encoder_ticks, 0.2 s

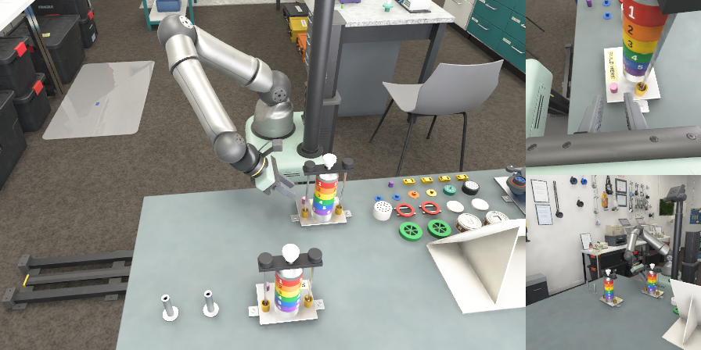R joints -13 50 72 121 -4 48 84, 40 396 71, -70 0 -71, 0 100 0, 29. Torso joints 438. Camera 188 1133 789, -7 -74 -66, -100 10 0
1895,2617,2871,3424,2005,2597,3001,29,438

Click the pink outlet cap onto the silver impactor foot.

1947,2596,2918,3384,2019,2681,3003,54,437
